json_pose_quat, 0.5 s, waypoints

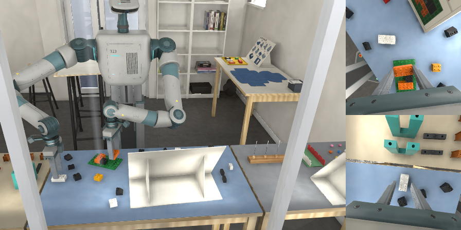R 546 -340 48, -1 0 -100, -100 9 1, 52. L 442 -74 68, 0 0 -100, 93 -37 0, 63. Base. Camera 1714 17 934, -88 15 -45, 15 99 3
{"right": {"position": [0.546, -0.340, 0.048], "rotation": [0.001, 0.675, -0.738, -0.003], "gripper": 0.052}, "left": {"position": [0.442, -0.074, 0.068], "rotation": [0.002, -0.827, -0.561, -0.001], "gripper": 0.063}, "base": [0.000, 0.000, 0.000]}

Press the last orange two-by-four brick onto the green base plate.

{"right": {"position": [0.546, -0.339, 0.048], "rotation": [0.002, 0.674, -0.738, -0.003]}, "left": {"position": [0.439, -0.094, 0.038], "rotation": [-0.001, -0.847, -0.532, 0.000], "gripper": 0.053}, "base": [-0.001, 0.000, 0.000]}
